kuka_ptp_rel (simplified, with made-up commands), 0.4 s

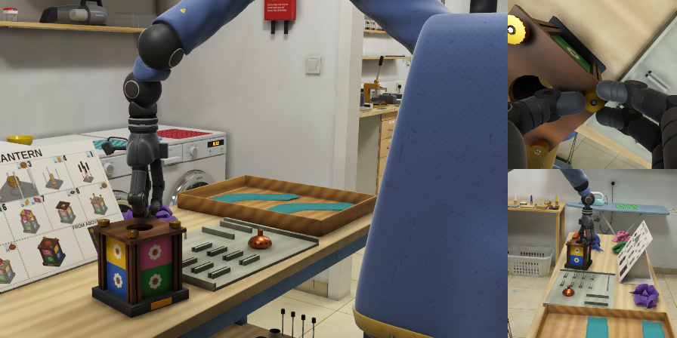R joints 131 3 -132 107 -43 29 -112, 694 78 158, 0 0 -100, 53 -85 0, 10, tips 0 -18 158, 15 13 160, -15 15 160. Torso joints 627. Camera -242 975 506, 58 -79 -19, -80 -59 2

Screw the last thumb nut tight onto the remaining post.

PTP_REL {A1 -3.99, A2 2.76, A3 5.53, A4 -0.95, A5 -7.59, A6 -1.65, A7 40.54}
GRIP(0.0)
